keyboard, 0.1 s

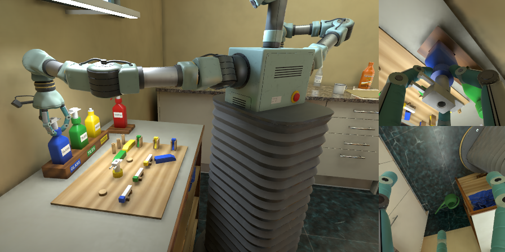R 492 182 1309, 0 100 0, -86 0 -51, 142, tips 0 -82 147, 71 41 147, -71 41 147. L -489 320 758, 0 100 1, -92 0 39, 28, tips 0 21 146, 16 -14 146, -22 -6 145. Base. Camera 494, 1 36 93, 100 -2 0

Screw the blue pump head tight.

L> w1 x15 index 1 1 0 middle 1 -1 0
